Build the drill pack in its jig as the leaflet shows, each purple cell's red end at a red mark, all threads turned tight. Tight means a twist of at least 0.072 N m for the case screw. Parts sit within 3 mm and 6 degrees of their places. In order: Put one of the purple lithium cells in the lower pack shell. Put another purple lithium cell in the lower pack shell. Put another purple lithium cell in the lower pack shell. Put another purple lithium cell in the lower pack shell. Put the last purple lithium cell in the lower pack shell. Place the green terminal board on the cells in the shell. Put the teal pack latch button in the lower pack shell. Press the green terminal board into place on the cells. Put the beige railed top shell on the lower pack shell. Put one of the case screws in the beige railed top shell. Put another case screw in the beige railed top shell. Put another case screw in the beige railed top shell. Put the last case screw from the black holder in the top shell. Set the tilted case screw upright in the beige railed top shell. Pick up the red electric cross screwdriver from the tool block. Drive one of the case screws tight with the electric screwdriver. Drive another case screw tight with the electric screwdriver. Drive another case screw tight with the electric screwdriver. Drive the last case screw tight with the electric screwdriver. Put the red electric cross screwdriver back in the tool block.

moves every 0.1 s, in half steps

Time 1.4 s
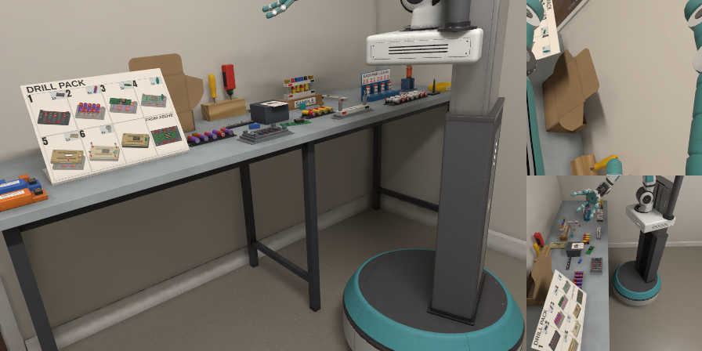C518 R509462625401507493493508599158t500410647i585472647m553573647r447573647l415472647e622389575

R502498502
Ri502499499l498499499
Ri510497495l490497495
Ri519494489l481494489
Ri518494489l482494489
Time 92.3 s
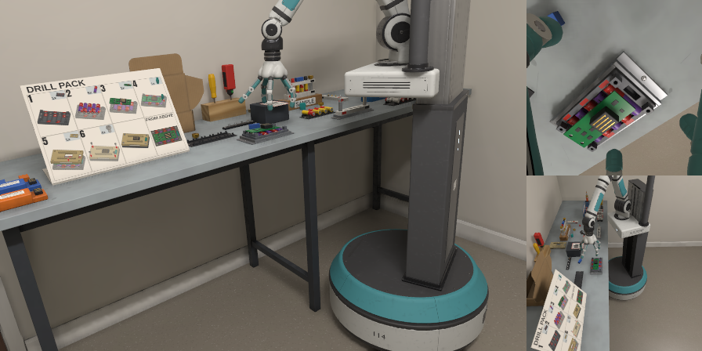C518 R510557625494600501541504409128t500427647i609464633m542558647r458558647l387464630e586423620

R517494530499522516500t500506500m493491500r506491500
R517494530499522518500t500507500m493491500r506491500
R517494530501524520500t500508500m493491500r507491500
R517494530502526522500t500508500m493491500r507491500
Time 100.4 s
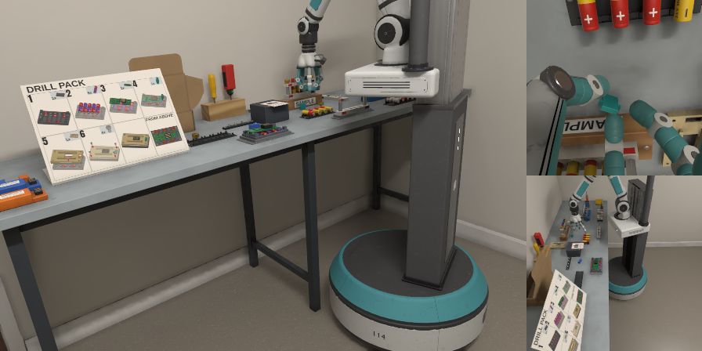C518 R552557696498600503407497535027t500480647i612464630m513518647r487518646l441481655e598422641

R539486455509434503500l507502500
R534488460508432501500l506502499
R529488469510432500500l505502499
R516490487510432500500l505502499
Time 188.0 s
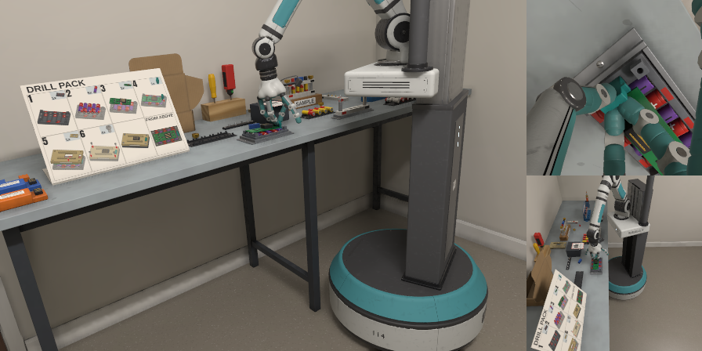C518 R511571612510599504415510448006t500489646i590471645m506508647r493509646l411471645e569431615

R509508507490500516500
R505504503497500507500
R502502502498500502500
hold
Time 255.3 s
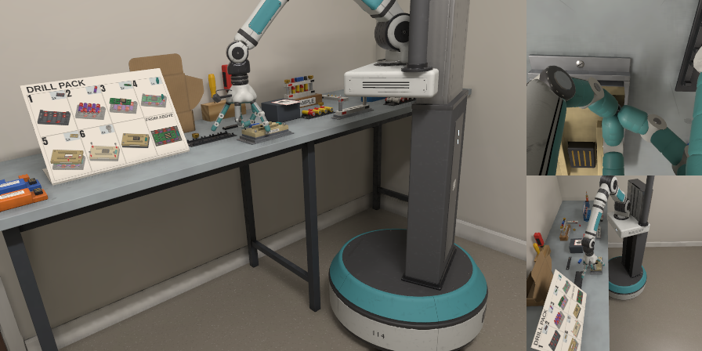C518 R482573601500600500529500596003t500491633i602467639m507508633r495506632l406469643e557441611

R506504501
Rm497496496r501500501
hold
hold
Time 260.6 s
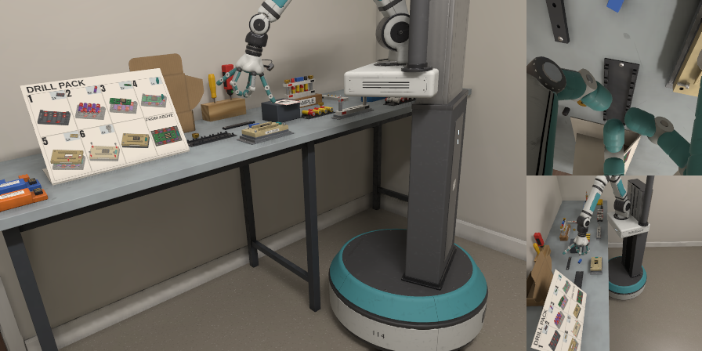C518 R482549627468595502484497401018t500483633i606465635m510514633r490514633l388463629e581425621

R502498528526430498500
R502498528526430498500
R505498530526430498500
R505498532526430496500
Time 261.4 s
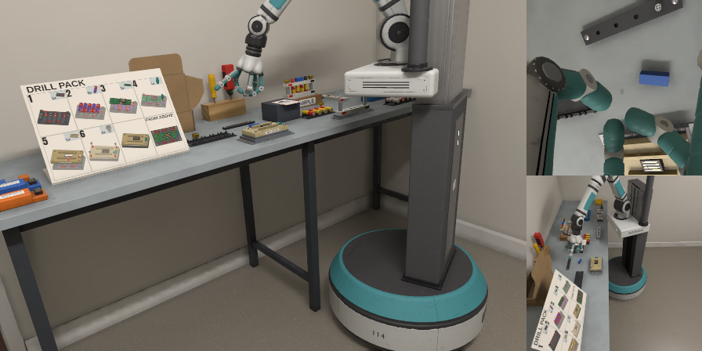C518 R482552643470595505573526436018t500483633i606465635m510514633r490514633l388463629e578427626

R501566567496502472500
R500576563490508465500
R500582561491512467500
R503578556494512475500
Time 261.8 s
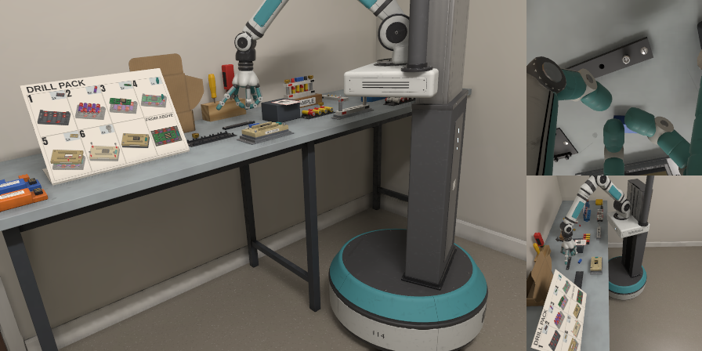C518 R482569658494600501573505432018t500483633i606465635m510514633r490514633l388463629e561440635

R503550534498508486500
R504520510
R504502499
hold
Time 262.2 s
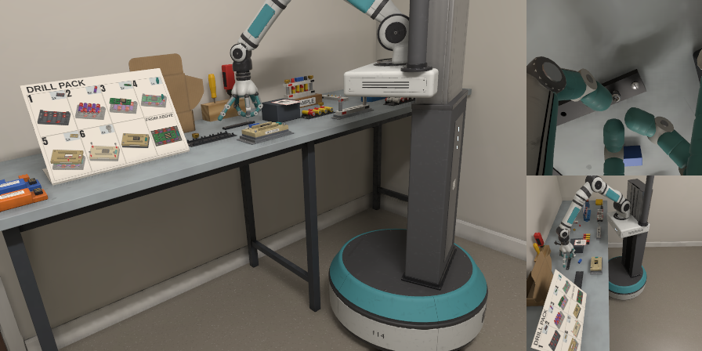C518 R483576662500600500571500430018t500483633i606465635m510514633r490514633l388463629e555446639

hold
R500506502
R502514502
R502516500
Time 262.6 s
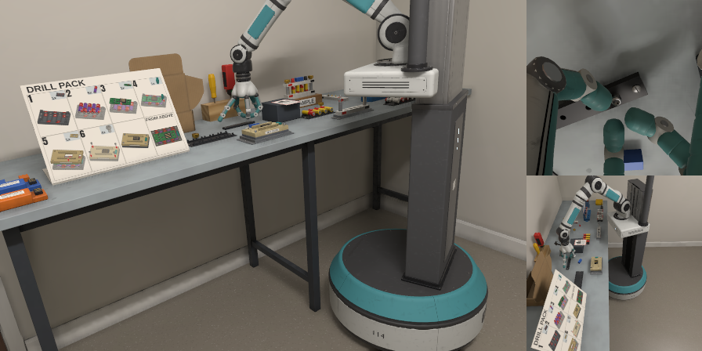C518 R482578662500600500571500430018t500483633i606465635m510514633r490514633l388463629e555447639

R502512500
R502508500
R502504500
hold
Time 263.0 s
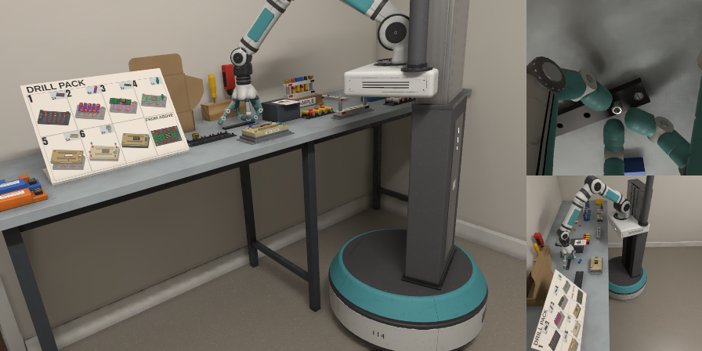C518 R482580662500600500571500430018t500483633i606465635m510514633r490514633l388463629e554448639

hold
Rt500502500i507498494m499499500r501498500
Rt500505500m497496500r503496500
R504498501t500505500
Rt500505500i503499497m497496500r504496500
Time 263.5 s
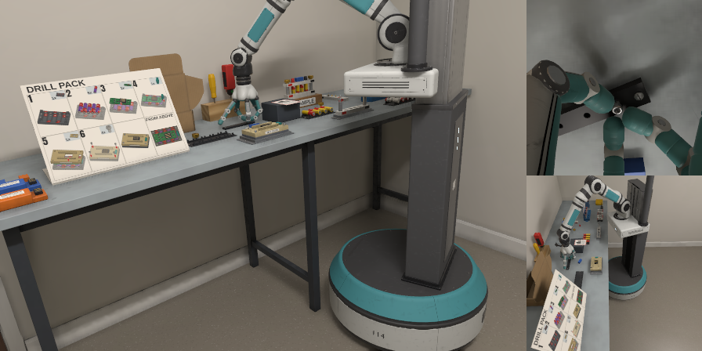C518 R482580662500600500571500430011t500487633i612464630m508511633r492511633l388463629e554448639

Rt500505500m497496500r504496500
Rt500505500m497496500r504496500
Rt500505500m496496500r504495500
Rt500501499m498498498r502498498
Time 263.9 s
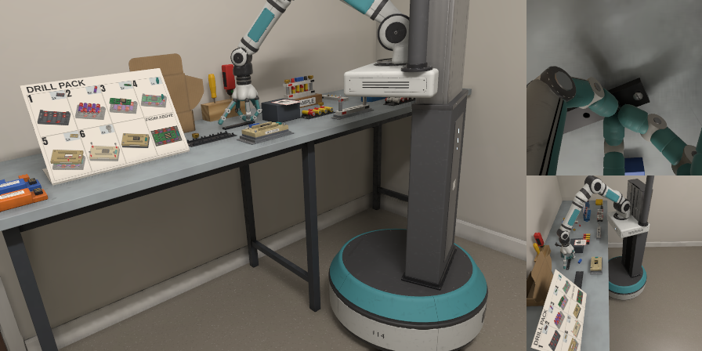C518 R482580662500600500571500430004t500491634i613464629m507509634r494508635l388463629e554448639

Rt500503496i496501503m497497495r503497495l504501503
Ri494502505l506502505
Ri494502505m497498497l506502505
R502500500i494502505r503498498l506502505
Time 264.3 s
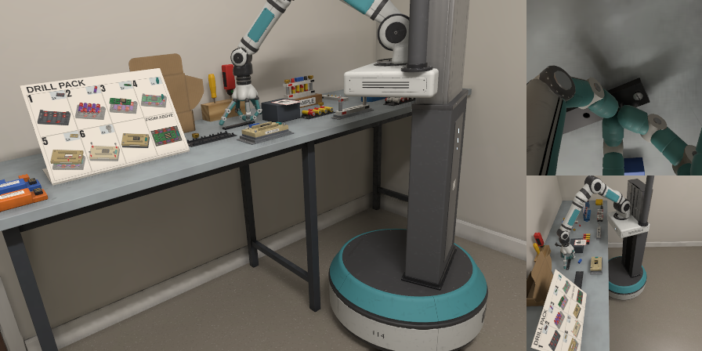C518 R482580662500600500571500430003t500491632i608465633m507508632r494507632l392465633e554448639

Rt500503498i494502505l506502505
Ri494502505l506502504
Ri494502504l506502504
Ri494502504l506502504
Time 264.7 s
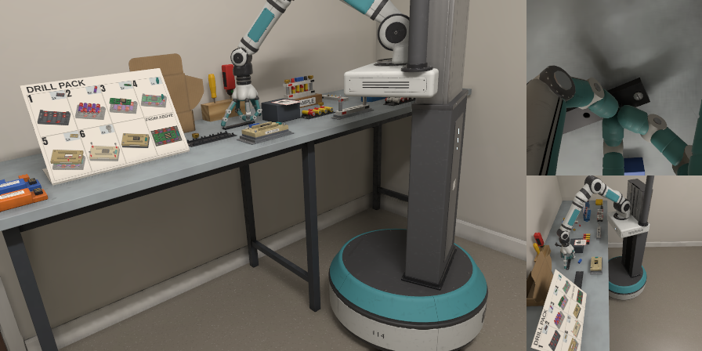C518 R482580662500600500571500430003t500491632i602467638m507508632r494507633l399467638e554448639

R502496500l505502503
R502492500i495501503l505502503
R502486502
R502480502l503501502
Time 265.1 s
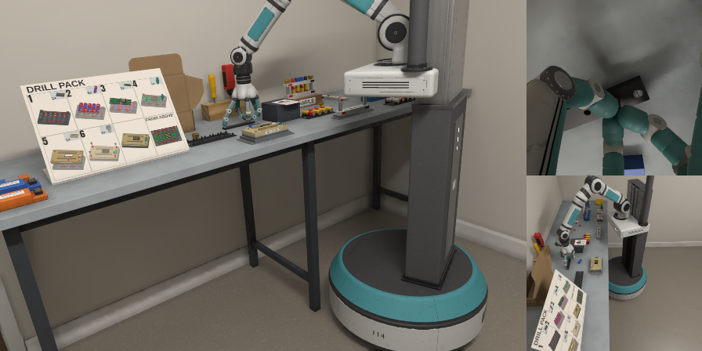C518 R482579662500600500571500430003t500491632i596469642m507508633r494507633l405469642e554447639

R502478502
R502480500
R504480499
R504474499500502502500
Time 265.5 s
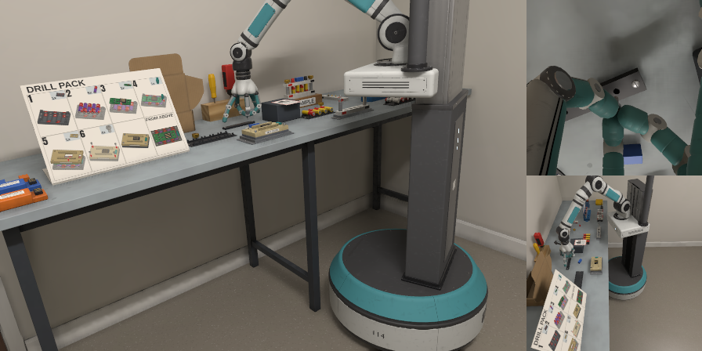C518 R482575662500600500571500430003t500491632i595469643m507508633r494507633l406469643e556445638

R504442499501518508500
R507412495502538514500
R520412474502552522500
R532434450500558526500
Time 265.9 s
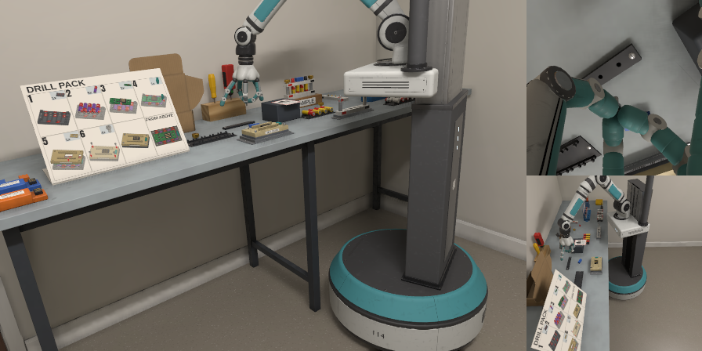C518 R484560659489599503551508414003t500491632i595469643m507508633r494507633l406469643e568434634

R543462430495560521500
R548486419490560512500
R549498417485560505500
R549502417484560499500
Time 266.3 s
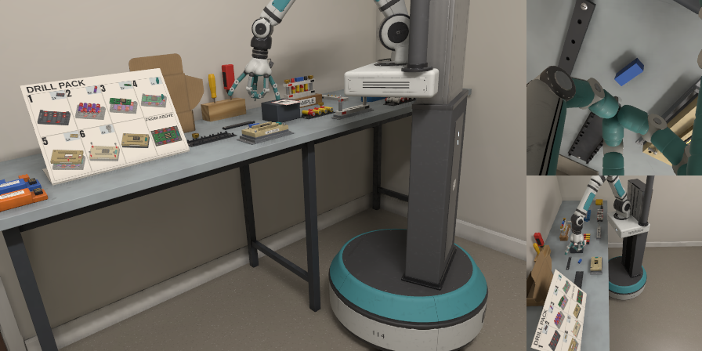C518 R494555643480598504506505400003t500491632i595469643m507508633r494507633l406469643e581425626

R547516417486558488500
R546532420486552478500i499501500r503497497
R542548424490544475500
R538552435495534479500
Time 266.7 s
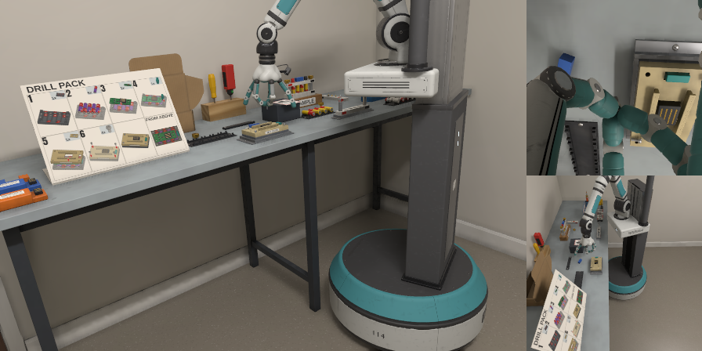C518 R504562625495600501467499406003t500491632i594470643m507508633r494507633l406469643e579426621

R524538462496518488500
R510518488
hold
hold
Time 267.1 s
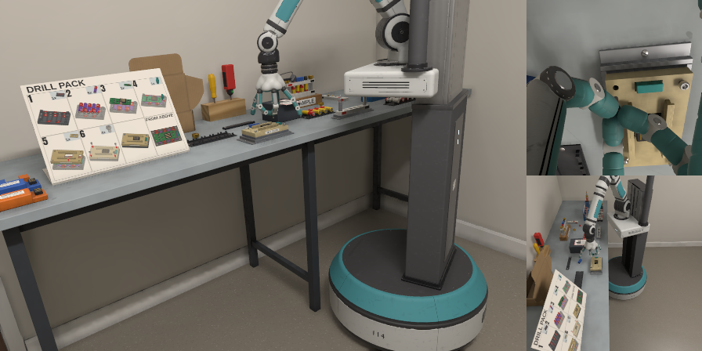C518 R508567620500600500459500409003t500491632i594470643m507508633r494507633l406469643e575428619

hold
R502506500
R502514502
R502514502
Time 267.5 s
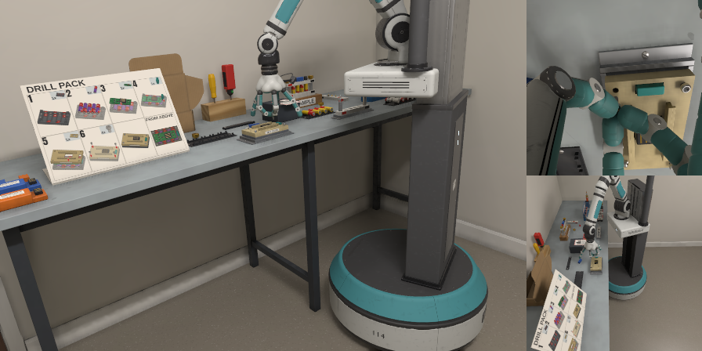C518 R508569620500600500459500409003t500491632i594470643m507508633r494507633l406469643e574428619

R502512502
R504510499
R502506500t500502499r504497496
R502502500
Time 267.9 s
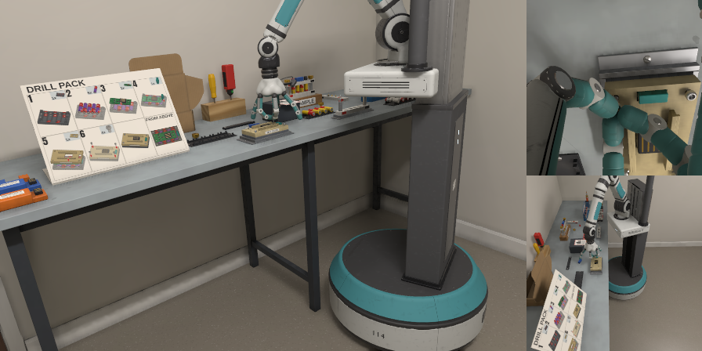C518 R508572620500600500459500409003t500491632i594470643m507508633r494507633l406469643e572430619

R502502502
Rr503498498
hold
hold
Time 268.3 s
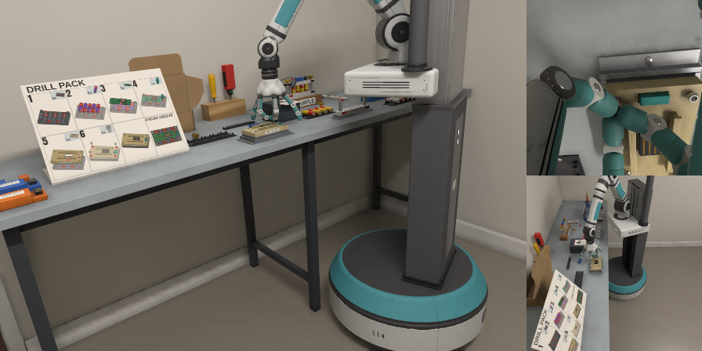C518 R508572620500600500459500409003t500491633i594470643m507508633r494507633l406469643e571430619

R502500500t500503498
R502504500
R504504499
R504504499
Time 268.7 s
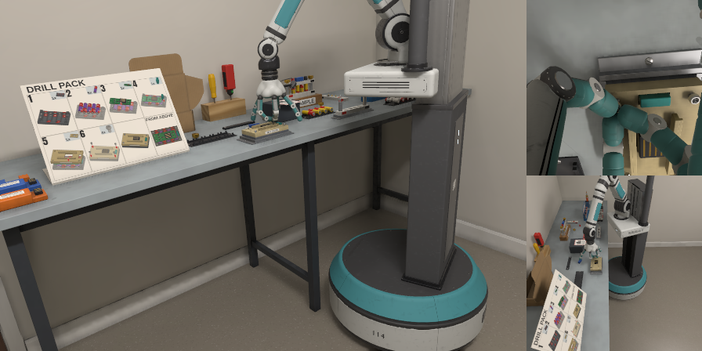C518 R508573620500600500459500409003t500491633i594470643m507508633r494507633l406469643e571430619

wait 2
Rr503497497
hold
Rt500502499m498498498r502498498
Rt500501499m499499499r501499499
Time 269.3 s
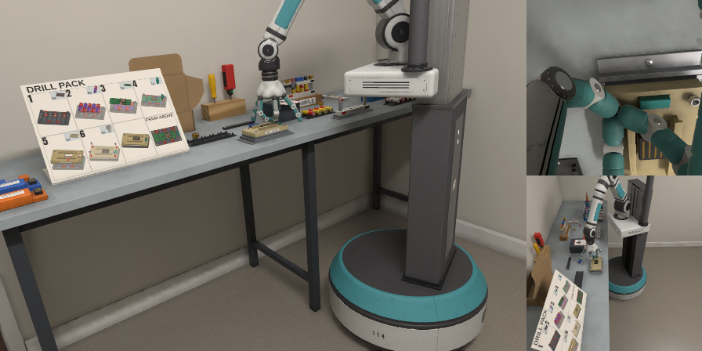C518 R508574620500600500459500409003t500491633i594470643m507508633r494507633l406469643e570430619

R502496502t500499500m500501500r500501500
Rr500501500
R502494500t500498500m501501500r499501500
R502492500t500495500i509497494m502504500r498504500l491497494
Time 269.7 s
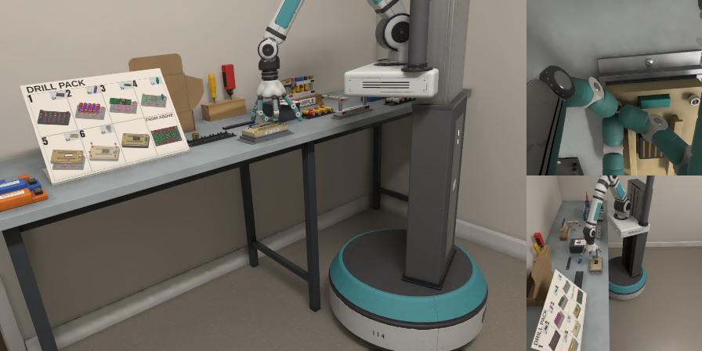C518 R508573620500600500459500409005t500490633i594470643m508509633r493508633l406469643e571430619

R502488500t500493500i514495491m503506500r497506500l486496491
R504474501i515495490m502504500l485495490
R505456505500504500500i511496492r498504500l488496491
R514440524492522499500i507498494
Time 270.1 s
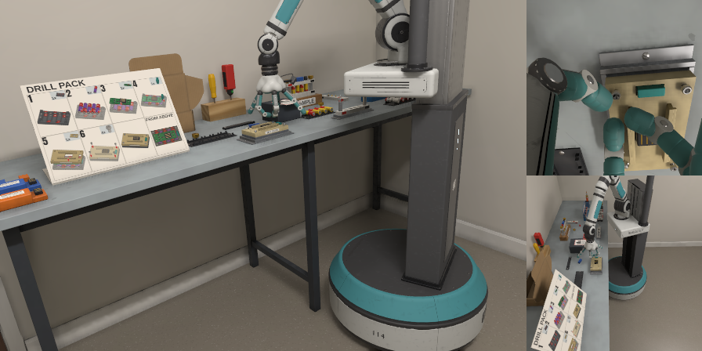C518 R508568620500600500458500409017t500483633i608465633m510513633r490513633l391464633e575428619

R525432545484544501500l497499497
R531436556478558502500l498499498
R534442557474564502500l497499497
R534442559474564500500
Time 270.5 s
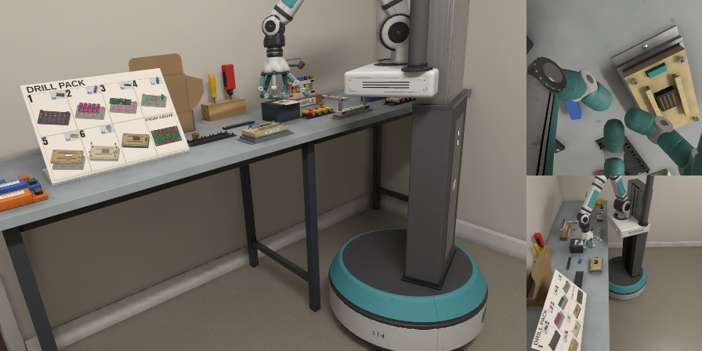C518 R513554631496599484425486435018t500483633i612464630m510513633r490514633l389464631e589422625

R534446557476558500500
R522466537484536501500
hold
hold
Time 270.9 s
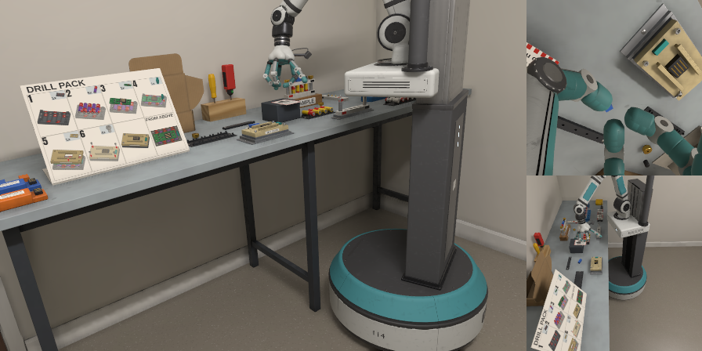C518 R518546639490596474410480460018t500483633i612464629m510513633r490514633l389464631e596420627

hold
Rt500499500m500501500
Rt500491506i497501503m505507506r495507506l502501501
Rt500473514i488504509m518525516r482525516l510504508
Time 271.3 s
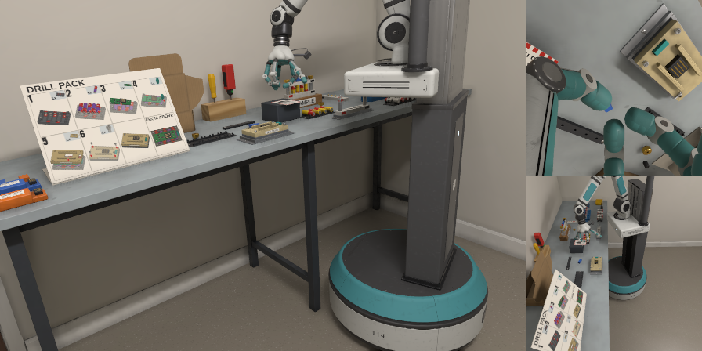C518 R517546639490596474411480460021t500481634i612464630m511515634r489515634l389464631e596420627

Rt500448516i479507514m530541516r470541516l519506513
Rt500438508i477507514m537551508r463551508l521507512
Ri483505510
Rt500474496m517523496r484523496
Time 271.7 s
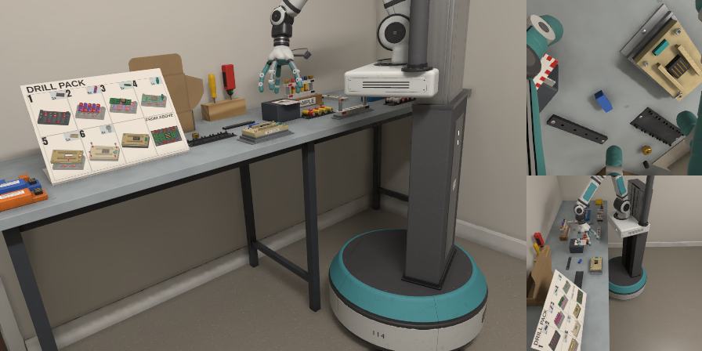C518 R517546639490596475411480460143t500419649i590471644m546564650r453564650l413472647e596420627

Rr494509497
hold
Rt500498500
Rt500499500
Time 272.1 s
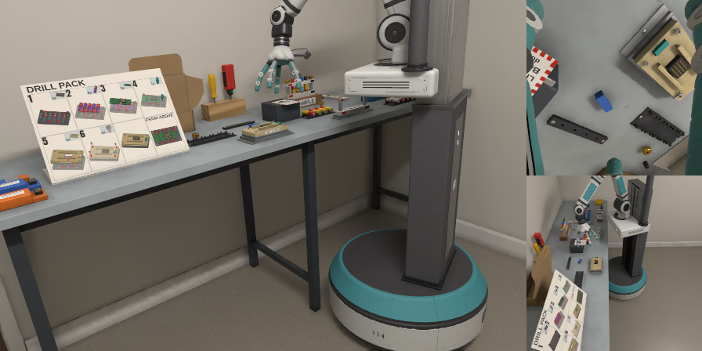C518 R517546639490596475411480460158t500410647i586472647m553572647r448572647l414472647e596420627

R505498503t500506500i498501500m499499500r501499500l502501500
R508498511500504500500t500510500i494502500m497496500r503496500l505502500
R511498518498510500500t500512500i492503500m495493500r505493500l508503500
R517498528496514501500t500510500i490503500m494492500r506492500l510503500
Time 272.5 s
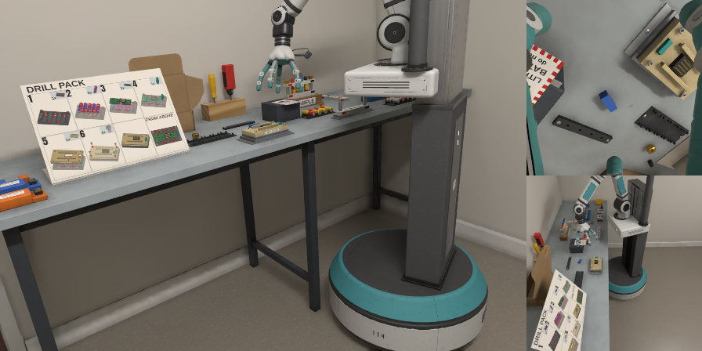C518 R518546641489596474409480463151t500419647i580474647m550568647r450569647l419474647e597420628

R520498535496518501500t500507499i490503499m494492499r506492499l510503499
R522498539494522501500t500505499i491503499m494492499r506492499l511503499
R522498539492522501500t500504500i491503500m494492500r506492500l510503500
R522498537490522500500t500505500i491503500m494492500r506491500l510503500
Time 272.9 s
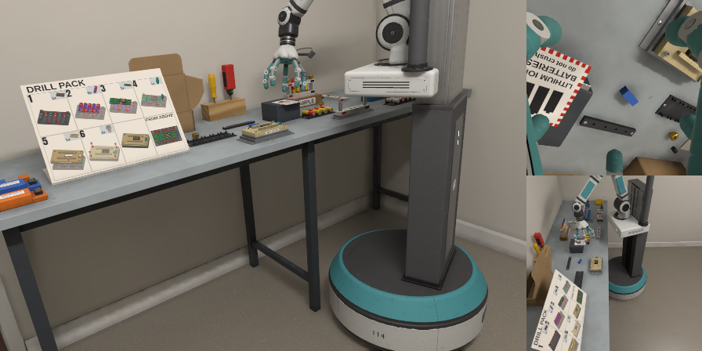C518 R522546649484595472405478479129t500427646i569477647m542558647r458558647l432478646e599419630

R522498539490522500500t500506500i489504500m493491500r506491500l511503500
R521500539490524500500t500507500i489504500m493491500r507491500l512504500
R521500539488524500500t500508500i489504500m493491500r507491500l512504500
R522498539488524500500t500508500i490503500m494491500r507490500l511504500
